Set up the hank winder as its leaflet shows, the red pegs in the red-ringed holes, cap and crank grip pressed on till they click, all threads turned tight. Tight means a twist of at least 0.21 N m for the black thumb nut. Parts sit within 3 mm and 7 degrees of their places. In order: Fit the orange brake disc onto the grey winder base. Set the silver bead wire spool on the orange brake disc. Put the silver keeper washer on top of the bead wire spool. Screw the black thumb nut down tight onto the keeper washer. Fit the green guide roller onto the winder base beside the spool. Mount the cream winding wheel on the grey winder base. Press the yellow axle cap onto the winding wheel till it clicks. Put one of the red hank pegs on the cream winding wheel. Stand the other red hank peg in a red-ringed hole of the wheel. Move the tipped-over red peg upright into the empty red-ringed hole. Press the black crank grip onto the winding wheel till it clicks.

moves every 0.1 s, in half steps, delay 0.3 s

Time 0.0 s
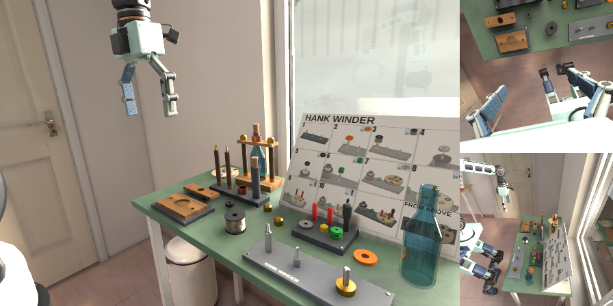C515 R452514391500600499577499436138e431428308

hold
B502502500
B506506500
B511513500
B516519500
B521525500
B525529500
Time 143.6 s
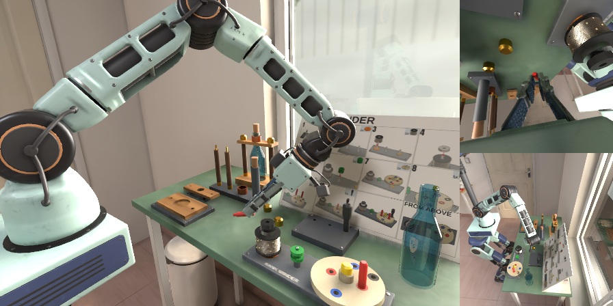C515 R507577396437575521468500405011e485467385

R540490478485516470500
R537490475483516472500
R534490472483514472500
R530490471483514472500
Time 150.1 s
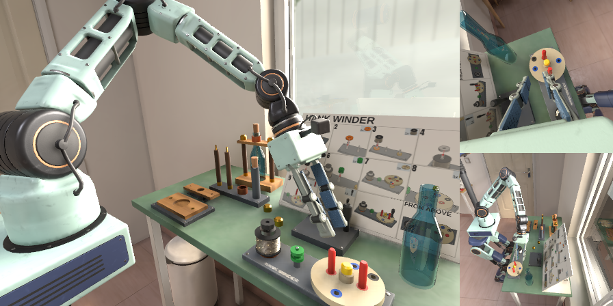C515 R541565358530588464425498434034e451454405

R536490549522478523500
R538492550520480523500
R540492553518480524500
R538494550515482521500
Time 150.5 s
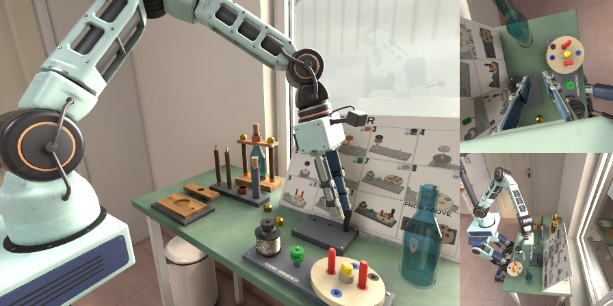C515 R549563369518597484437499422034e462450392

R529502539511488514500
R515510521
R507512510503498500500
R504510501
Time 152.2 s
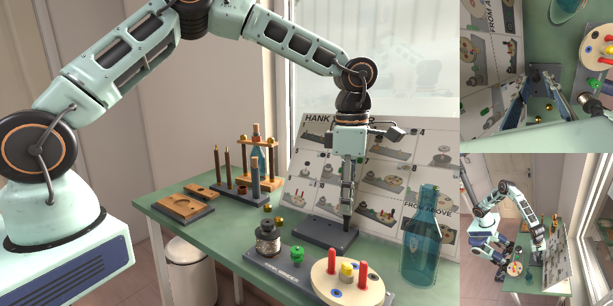C515 R559571383500600500452500413034e480463387

R500500500500500500476
hold
hold
hold
hold
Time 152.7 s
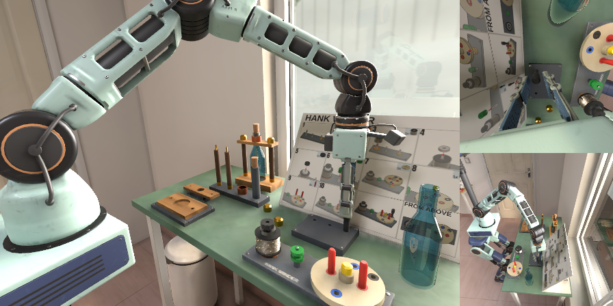C515 R559572383500600500451500413034e481463387

hold
hold
hold
R499484499
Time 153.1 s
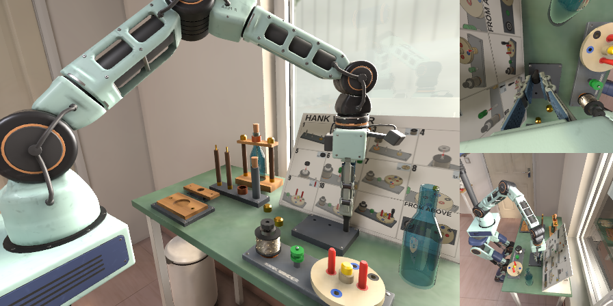C515 R559572383500600500452500413019e481463387

R499470493
R495466472500496500500
R492472443500490500500
R488474419500482500500e493474467
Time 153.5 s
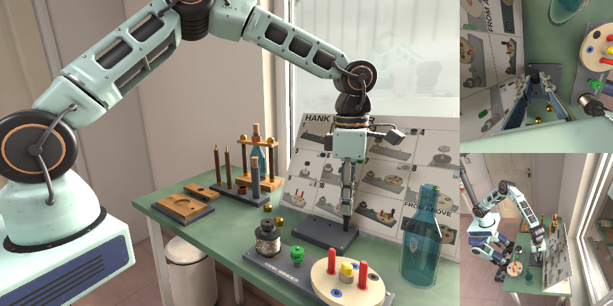C515 R559571383500600500452500413018e480463387

R486476402499476501500
R483476397499472501500
R484476395500472500500
R484478401500474500500
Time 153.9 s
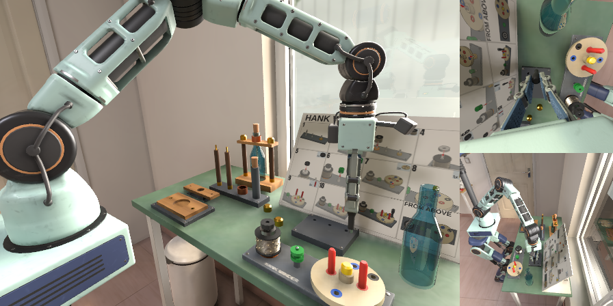C515 R557564372500600500458501409018e478457382

R486482411497478500500
R491490439497488500500
R495500466499494501500
R497508486
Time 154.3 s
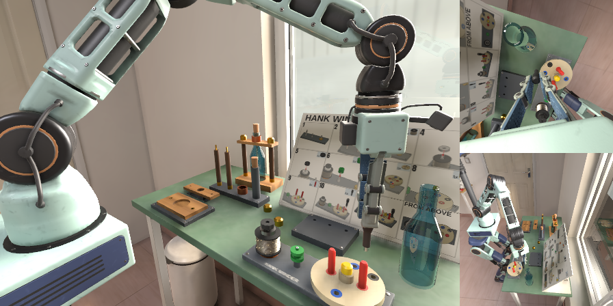C515 R554559350500600501478501403018e478452370

R499510496
R500508500
R501506501
hold
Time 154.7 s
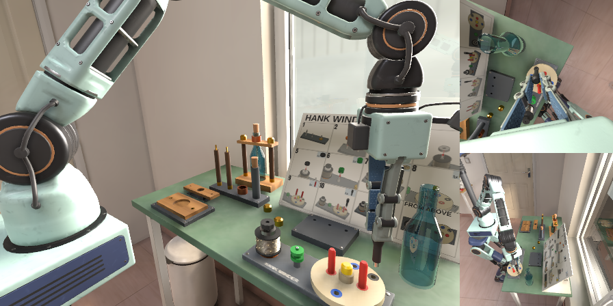C515 R552558340499600500484500401018e478451366

hold
hold
hold
hold
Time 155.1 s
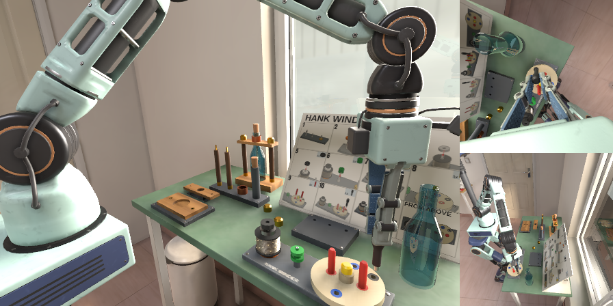C515 R552560340499600500484500401018e479451366

R499502501
R499508501
R499510501
R499510501
R497510503
R497510503
R499510501
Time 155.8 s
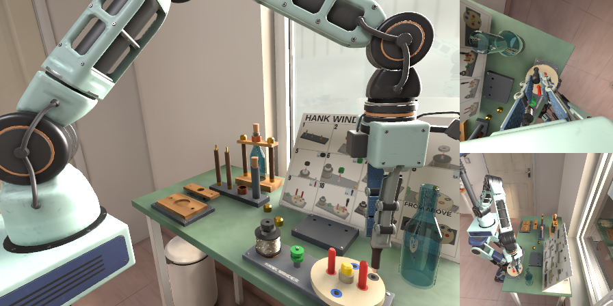C515 R552561341499600500484500401018e479451366

R499510501
R500512500
R500510500
R500510500
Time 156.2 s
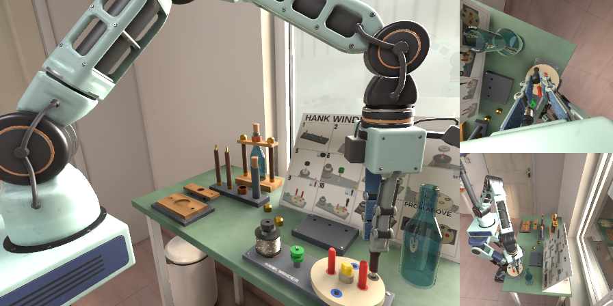C515 R552564341499600500484500401018e479452367

R500510500
R500510500
R500508500
R499508499
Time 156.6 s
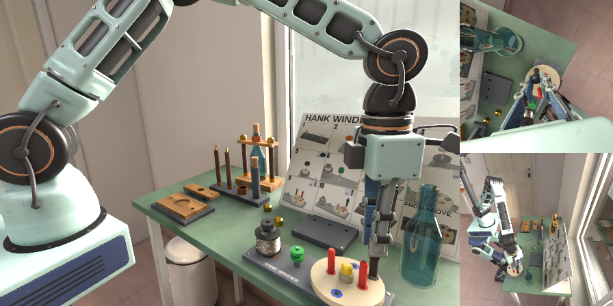C515 R552566341499600500484500401018e480453367

R500512500
R500514500500500500500
R500516500
R500520500
R499522501
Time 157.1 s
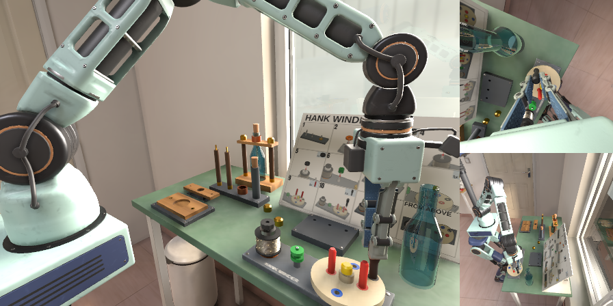C515 R552567341500600500484500401018e481453367

R499524501
R497526500
R496526501
hold
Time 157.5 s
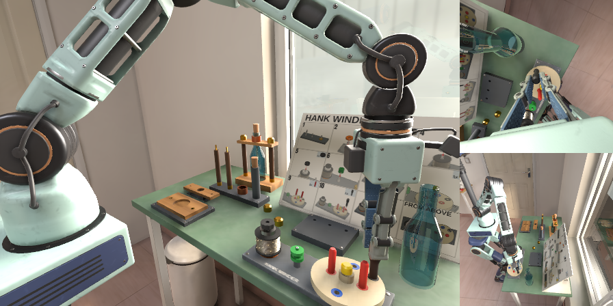C515 R552567341500600500484500401018e481453367

hold
R496516501
R496508501
R496500501
R496496501
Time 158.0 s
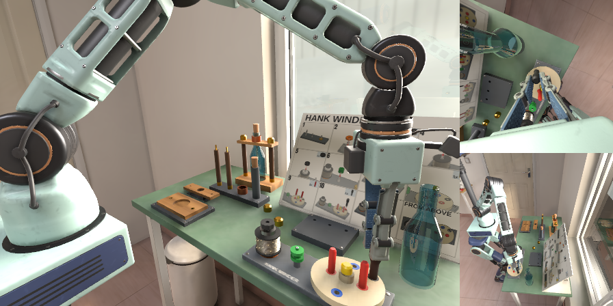C515 R552567341501600500484500401018e481453367

R497494500
hold
hold
hold
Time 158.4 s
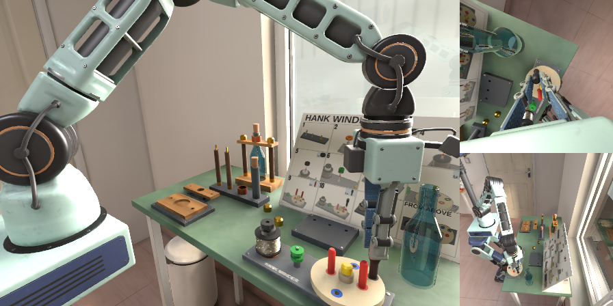C515 R552567341500600500484500401018e480453367

R500500500500500500510
hold
hold
hold
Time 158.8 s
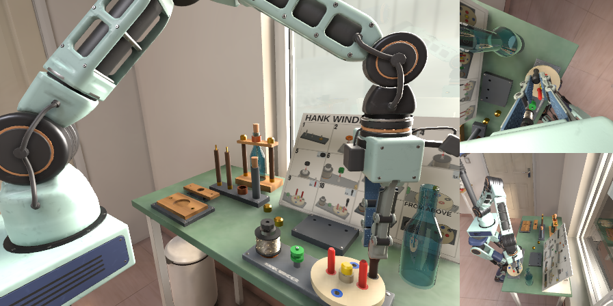C515 R552566341500600500484500401018e480453366

R500500500
hold
hold
R500486500
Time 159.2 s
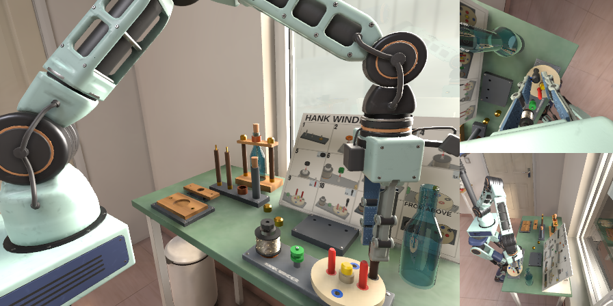C515 R552566341500600500484500401029e480453366

R499468501
R493450501
R484440504500500500540
R473436507500500500540
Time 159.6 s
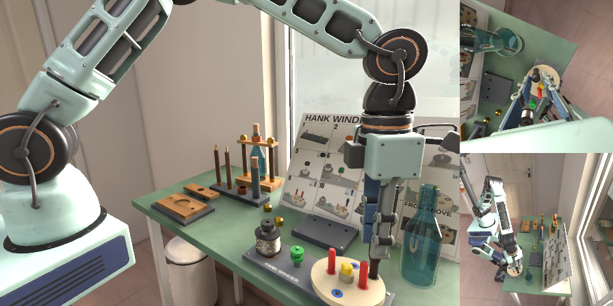C515 R552564341500600500484500401029e480452366

R467438507500500500540
R472452508500500500540e463474505
R483470505499500501540
R490486504500500503540
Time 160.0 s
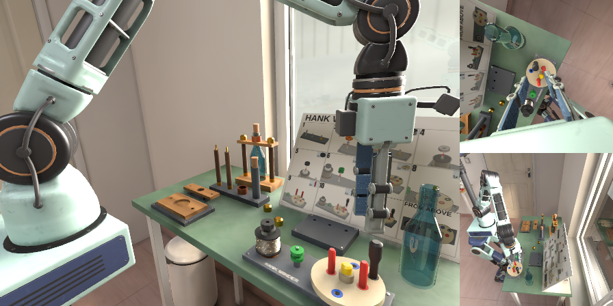C515 R547551342500600500484500401049e472446366

R494492500501500501540
R499498499500500500540
R500500500
hold
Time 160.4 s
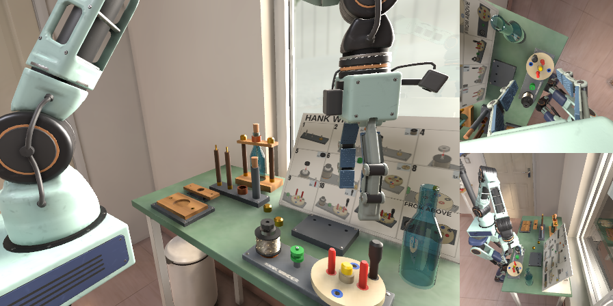C515 R544545343500600500484500401105e466442367

hold
hold
hold
hold
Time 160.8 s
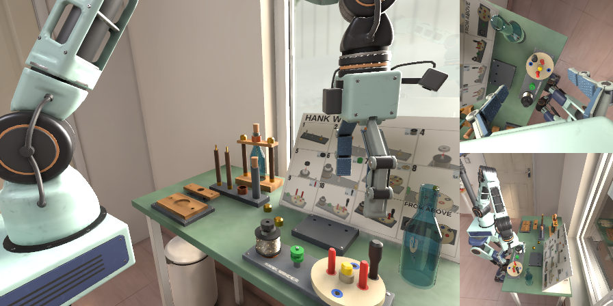C515 R544545343500600500484500401138e466442366

hold
hold
hold
hold
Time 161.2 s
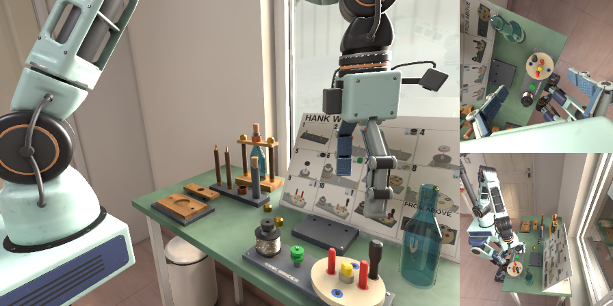C515 R544545343500600500484500401138e466442366

hold
hold
hold
hold
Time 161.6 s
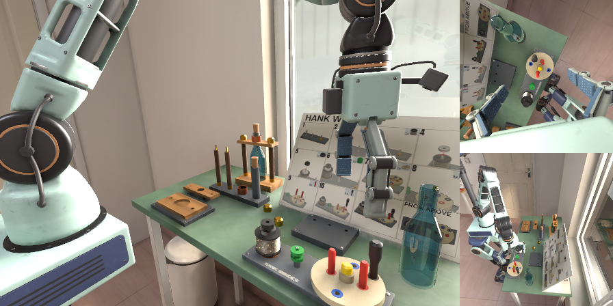C515 R544545343500600500484500401138e466442366

done
